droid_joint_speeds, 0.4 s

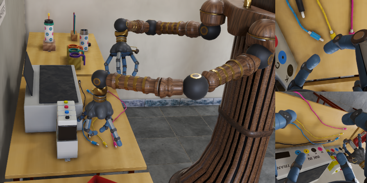R joints 65 78 -81 115 99 -75 -12, 631 -197 215, 9 53 -85, 46 73 50, 126, tips 0 -77 179, 68 0 179, 0 68 179, -68 0 179. L joints 26 82 -91 65 83 -85 68, 845 172 66, 0 0 -100, -88 -48 0, 18, tips 0 21 160, 143 0 160, 0 -17 159, -143 0 160. Torso joints 341. Base. Camera 1213 1594 959, -33 -85 -41, -94 32 9

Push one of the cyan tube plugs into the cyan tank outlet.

[0.01, -0.37, -0.11, 0.07, -0.28, 0.47, 0.45, 0.53, 0.000, 0.036, 0.000, -0.037, 0.000, 0.000, 0.000, -0.037, 0.000, 0.037, 0.000, 0.000, 0.00, 0.00, 0.00, 0.00, 0.00, 0.00, 0.00, 0.87, 0.000, 0.016, 0.014, 0.023, 0.000, -0.019, 0.000, -0.031, 0.021, -0.023, 0.000, -0.019, 0.001, 0.000, 0.000, 0.000]
